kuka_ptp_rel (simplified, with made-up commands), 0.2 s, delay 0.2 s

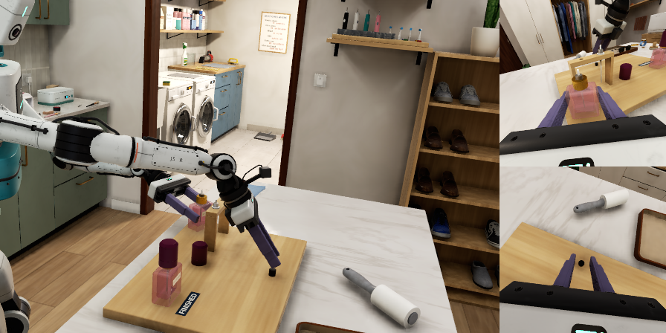R joints 90 45 -105 48 84 -48 -150, 711 -512 73, 52 -20 -83, -36 -93 0, 35. L joints 42 -7 -49 62 -129 25 -25, 620 -223 70, 54 -79 -29, -83 -56 0, 66. Torso joints 385. Camera 245 -1423 603, 37 88 -29, 93 -36 9

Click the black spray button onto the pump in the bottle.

R: PTP_REL {A1 -1.20, A2 -0.44, A3 0.24, A4 -0.83, A5 -0.02, A6 0.95, A7 -0.12}
L: GRIP(52.1)
